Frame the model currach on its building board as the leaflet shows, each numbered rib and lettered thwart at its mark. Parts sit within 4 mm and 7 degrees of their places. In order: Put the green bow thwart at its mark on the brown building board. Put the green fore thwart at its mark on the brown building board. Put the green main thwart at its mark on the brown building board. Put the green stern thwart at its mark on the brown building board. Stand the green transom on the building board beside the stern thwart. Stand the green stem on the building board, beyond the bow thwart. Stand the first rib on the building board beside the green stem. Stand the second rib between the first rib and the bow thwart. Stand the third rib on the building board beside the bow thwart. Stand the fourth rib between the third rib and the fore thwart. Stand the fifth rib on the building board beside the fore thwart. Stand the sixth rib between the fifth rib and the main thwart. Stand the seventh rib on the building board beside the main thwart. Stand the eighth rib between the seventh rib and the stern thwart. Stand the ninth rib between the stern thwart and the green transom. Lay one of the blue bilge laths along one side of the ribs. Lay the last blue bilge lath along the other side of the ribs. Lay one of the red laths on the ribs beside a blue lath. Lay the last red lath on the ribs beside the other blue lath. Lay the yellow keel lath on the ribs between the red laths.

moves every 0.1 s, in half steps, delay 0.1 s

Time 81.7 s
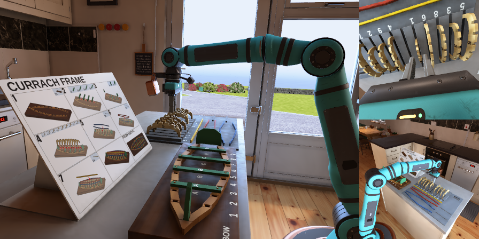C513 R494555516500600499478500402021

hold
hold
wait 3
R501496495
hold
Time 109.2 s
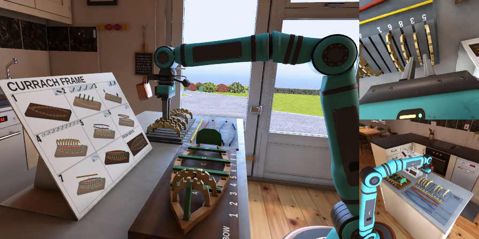C513 R488556489500600500479500402021

R502536499
R502534499
R502524499
R503514498
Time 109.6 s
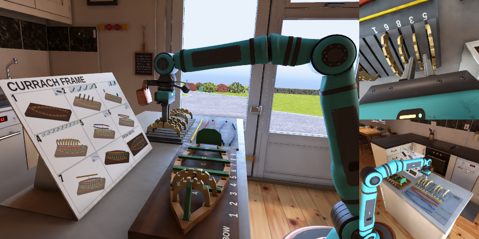C513 R488562489500600500479500402021

R502506499
R502500499
hold
R502496499500500500479
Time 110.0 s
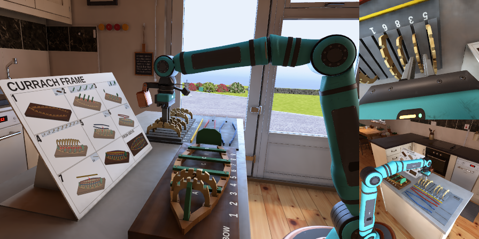C513 R488564489500600500479500402021

hold
hold
hold
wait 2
R502472499
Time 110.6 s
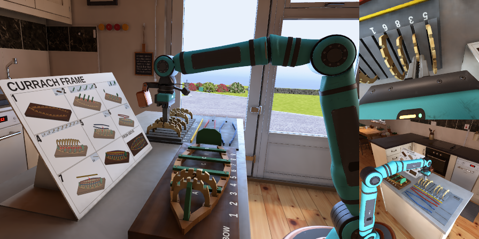C513 R488564489500600500479500402005

R502444499
R502408496
R504388491
R507376477
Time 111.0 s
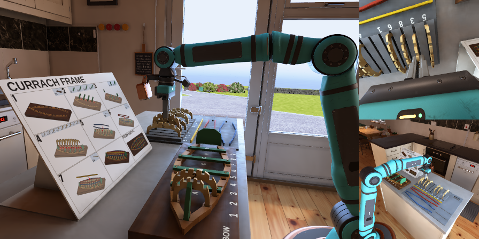C513 R488553489500600500479500402005

R509376462
R515388437
R519404416
R523428395
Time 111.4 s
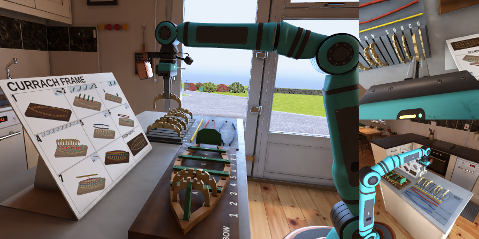C513 R490533481500600500479500402005

R527448383
R529472375
R530490372
R529504370
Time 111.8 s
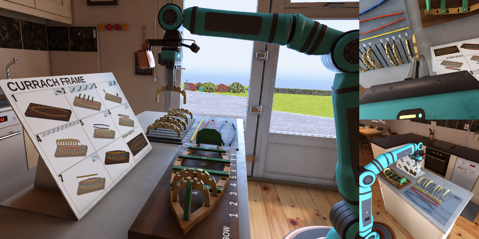C513 R494525461500600501479501402005

R529514370
R528522373
R529528375
R529532375
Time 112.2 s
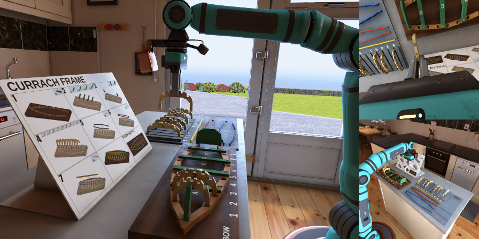C513 R498528438500600501479501402005

R529534375
R527538376
R529538377
R529538377
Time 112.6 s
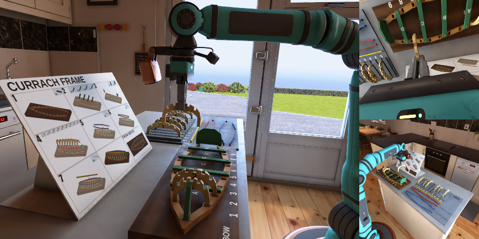C513 R503534416500600501479501402005

R529540377
R527542378
R528546380
R527546386
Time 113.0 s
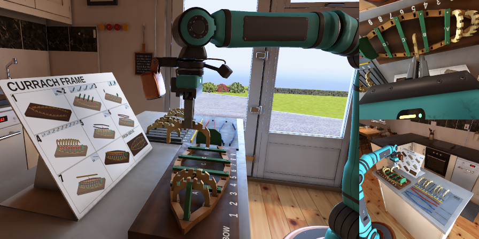C513 R507542394500600501479501402005

R523548395
R519546416
R515542437
R510530463
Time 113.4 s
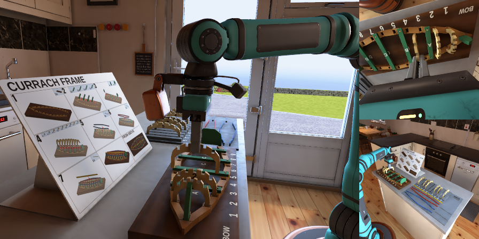C513 R511550377500600501479501402005

R506518482
hold
hold
hold
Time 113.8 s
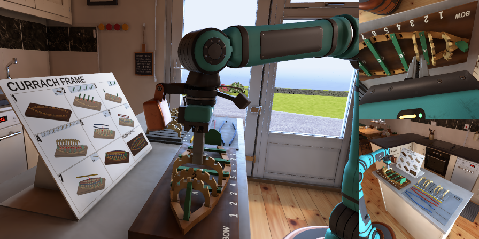C513 R512554373500600500479500402005

hold
hold
hold
R502498503
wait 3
R502500503
R502502503
R501506502
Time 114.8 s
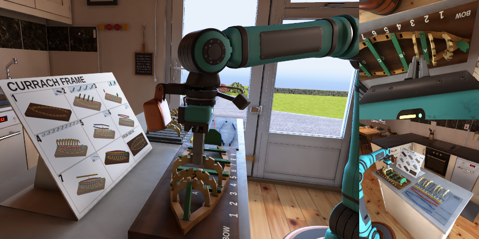C513 R512554373500600500479500402005

R503510501
R503512501
R503512501
R501512502
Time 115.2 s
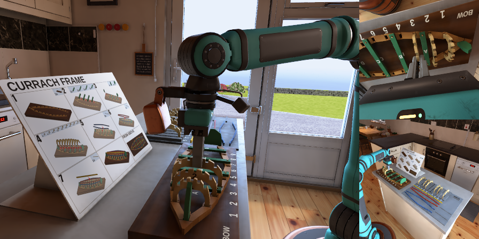C513 R512556373500600500479500402005

R501510502
R502506503
hold
hold
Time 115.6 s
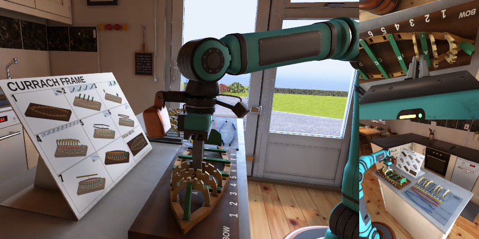C513 R512558373500600500479500402005

R501498502500502500510
R501498502500500500507
hold
R503496501
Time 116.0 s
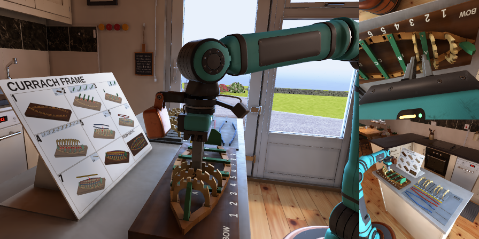C513 R511558374500600500478500402012

hold
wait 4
R504470502
R502442503
R503414512
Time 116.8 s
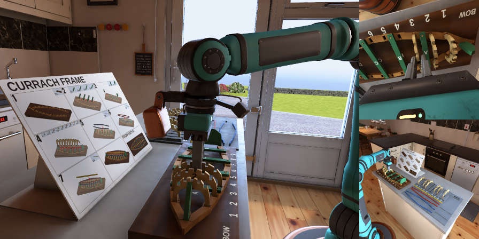C513 R511557373500600500479500402012

R499406526500500500509
R497418560
R493438596
R492460622
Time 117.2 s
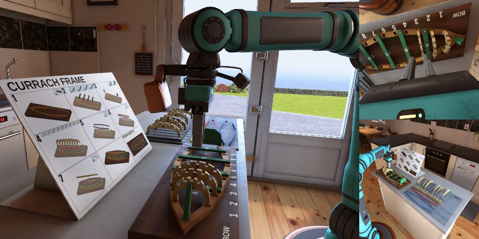C513 R511543378500600500479500402021

R491474632
R490486635
R489494636
R490498637
